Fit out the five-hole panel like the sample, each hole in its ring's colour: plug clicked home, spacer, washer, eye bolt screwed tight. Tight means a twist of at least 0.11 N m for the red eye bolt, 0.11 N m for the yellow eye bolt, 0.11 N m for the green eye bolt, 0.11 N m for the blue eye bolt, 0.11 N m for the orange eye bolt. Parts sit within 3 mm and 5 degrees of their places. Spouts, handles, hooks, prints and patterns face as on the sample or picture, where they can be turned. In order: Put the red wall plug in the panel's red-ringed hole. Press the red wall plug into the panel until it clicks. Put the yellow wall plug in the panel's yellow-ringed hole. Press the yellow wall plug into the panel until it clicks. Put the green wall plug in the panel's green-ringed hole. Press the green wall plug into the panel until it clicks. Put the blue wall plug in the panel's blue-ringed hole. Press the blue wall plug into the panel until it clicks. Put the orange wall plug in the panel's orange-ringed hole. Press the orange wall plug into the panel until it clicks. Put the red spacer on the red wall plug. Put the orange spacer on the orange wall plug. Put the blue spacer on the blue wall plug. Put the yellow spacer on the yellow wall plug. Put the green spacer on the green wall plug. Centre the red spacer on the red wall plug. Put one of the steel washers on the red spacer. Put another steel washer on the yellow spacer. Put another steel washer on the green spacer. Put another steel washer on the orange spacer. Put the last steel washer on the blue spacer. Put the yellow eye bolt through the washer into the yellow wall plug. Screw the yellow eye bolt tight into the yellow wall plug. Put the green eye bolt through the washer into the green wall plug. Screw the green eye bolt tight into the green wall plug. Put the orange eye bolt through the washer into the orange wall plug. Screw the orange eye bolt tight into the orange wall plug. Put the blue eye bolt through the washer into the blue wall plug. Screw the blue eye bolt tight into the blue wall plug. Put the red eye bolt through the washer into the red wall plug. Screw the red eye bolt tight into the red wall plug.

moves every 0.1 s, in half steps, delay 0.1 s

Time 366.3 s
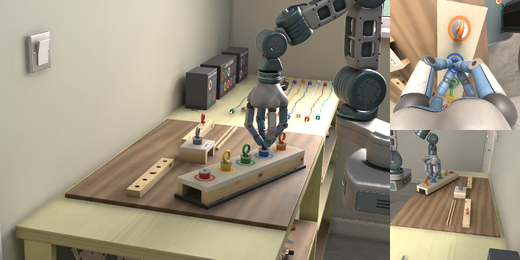C517 R550629664500600500497500400019t500481656i512500657m500519657r488500657e611527677

R501498502500612500500m500491496
R498498501500612500500m500490496
R501498502500612500500
R501498502500610500500t500504499
R501498502500610500500
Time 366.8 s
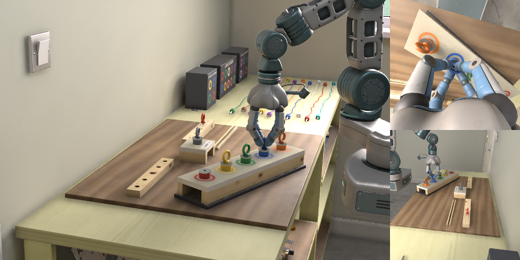C517 R550629664500600500412500452018t500482655i511500656m500519656r489500656e611528677

R501498502500612500500
R501498502500612500500
R501498502500612500500
R503498501500612500500
R503498501498612501500
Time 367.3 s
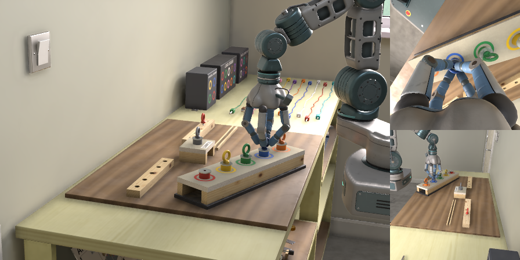C517 R550629664500600500414500551018t500481656i512500656m500519656r489500656e611527676

R501498502498608501500
R503498501500592500500
R502498499500572500500
R502498499500540500500
hold
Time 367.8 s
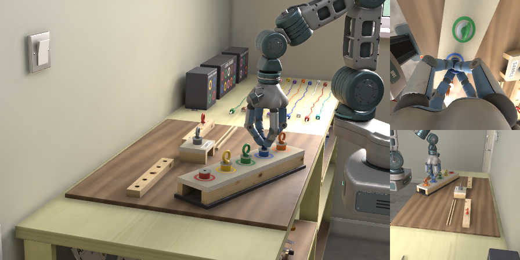C517 R550629664500600500479500598018t500481656i512500656m500519656r489500656e611527676

hold
Rt500503499i492500496m501493497r507500497
R500498500500492500500t500501500i497500499m500498499r502500499
R500498500500470500500t500499500i501500500m500501500r499500500
R503498501500446500500t500497500i503500500m500503500r497500500
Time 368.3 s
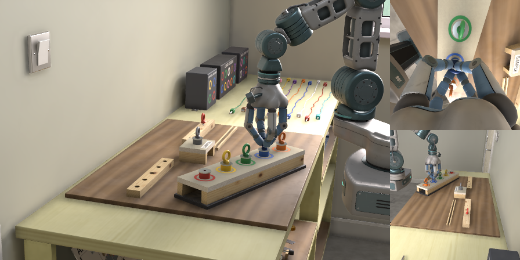C517 R550629664500600500477500597020t500481656i512500657m500519657r488500657e611527676

R503498501500420500500t500495500i505500500m500505500r495500500
R500498500500398500500t500490500i516500500m500510500r484500500
R497500499500390500500t500489500i514500500m500510500r486500500
R500500500500392500500t500503501i499500500m500498500r501500500
R500500500500408500500t500509501i496500501m500490501r504500501
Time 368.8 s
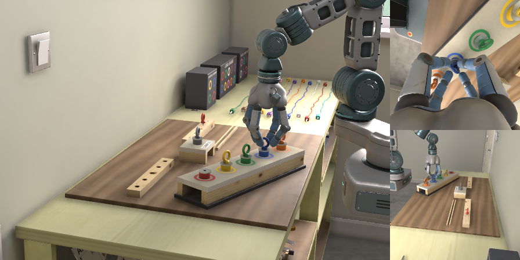C517 R550628664500600500412500547041t500470657i526500657m500529657r475500657e612527676

R500498500500432500500i491500501r504500501
R500500500502462499500m500495500r504500500
R500500500i499500499r502500499
R500500500500498500500t500504498i494500497m500493497r508500497
Rt500508496i488500493m500487493r513500493
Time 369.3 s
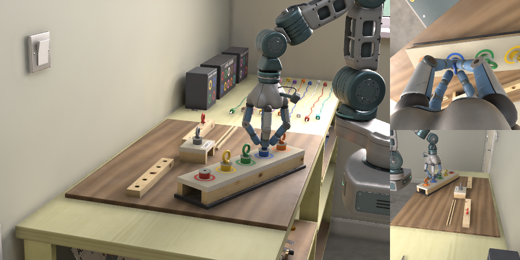C517 R550628664500600500400500506020t500481657i517500657m500520657r483500657e611527676

Rt500513494i481500490m500480490r519500490
R502500499500504500500t500509496i488500493m500485492r512500494
R502498499500512500500i489500494
R502498499500528500500m500486493
R500498500500562500500t500509496i487500493m500484492r513500493
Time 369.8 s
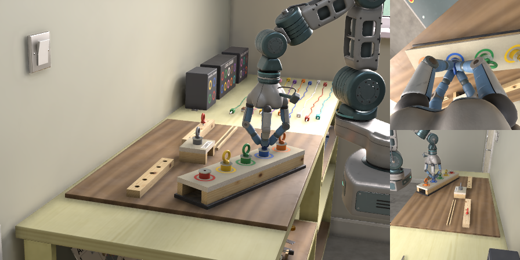C517 R550628664500600500401500513014t500484656i513500655m500517656r487500655e612527676

R500498500500594500500t500510495i485500492m500482491r515500492
R500498500500608500500t500512494i483500490m500480489r517500490
R500498500500610500500
R500498500500612500500
R500498500500606500500
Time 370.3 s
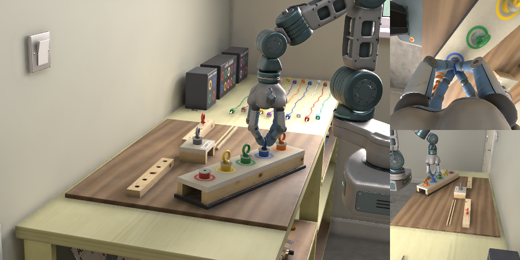C517 R550628664500600500448500585014t500484656i513500655m500517656r488500655e611527675

R500498500500578500500
R500498500500548500500e501500506
R500498500500540500500t500510495i486500492m500482490r514500492
R500498500500544500500t500511494i484500491m500480489r516500491
R500498500500542500500
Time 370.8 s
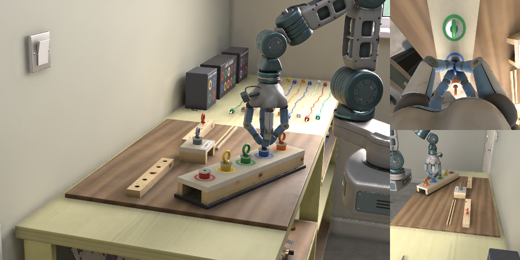C517 R550628664500600500506500600014t500483656i512500655m500517656r488500655e611527676

R500498500500532500500i485500491
R500498500500518500500
hold
hold
Rt500510495i490500494m500484491r512500493
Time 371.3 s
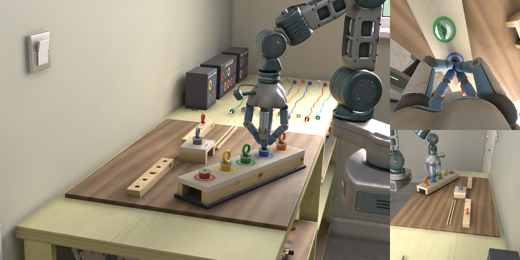C517 R550628664501600500524500597016t500483656i511500655m500517657r488500655e611527676

Rt500503498i496500498m500495497r504500498
Rt500499500i501500500m500501500r499500500
Rt500497500i503500500m500503500r497500500
R500500500t500495500i505500500m500505500r495500500
Rt500490501i514500501m500509500r486500501
Rt500490500m500509500
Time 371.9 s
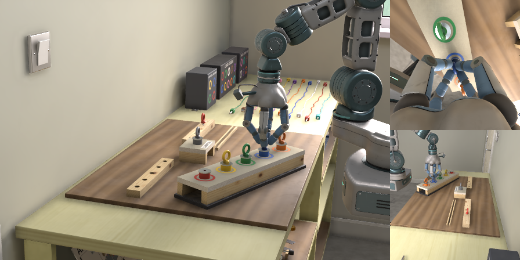C517 R550628664500600500525500597024t500478656i515500655m500522657r484500656e611527676

Rt500495501i510500502m500505501
R500498500m500502500r496500501
R500490500i502500501
R499480503500498500500t500505500i497500501m500496500r503500501
R495466513501492502500t500503499i496500499m500496499r503500499
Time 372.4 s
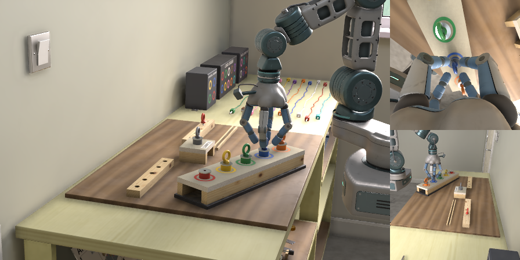C517 R550627664501600500525500597038t500472658i527500657m500528657r473500657e612527676

R488460527501482502500t500507497i488500496m500488496r511500496
R480472551500466500500t500502499i496500499m500497499r503500499
R469490576500450500500t500506498i490500496m500491496r510500496
R461502591500440500500t500499501i501500501m500501501r499500501
R459508598503436501500t500504499i492500497m500492497r508500497
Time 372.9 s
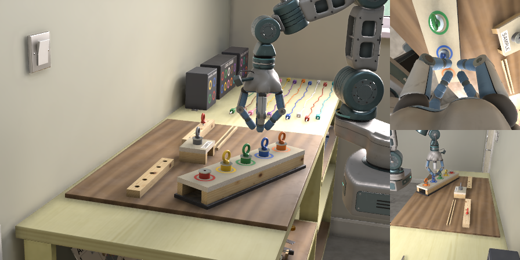C517 R545620677500600500495500600022t500479655i518500655m500519655r481500655e610528677

R460512600503434501500t500499501i502500501m500502501r499500501
R460514600503432501500t500498502i507500503m500505503r494500503
R460514600503432501500i509500503
R458512599503434501500
R458512599503434503500
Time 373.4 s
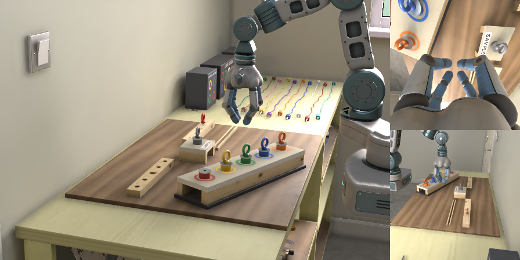C517 R534624704500600500438499578027t500477657i522500657m500522657r478500657e597531686

R458512601503432503500r499500500
R460512600504432500500m500501500
R458514599504434500500
R457514597504434500500
R457512597503432501500
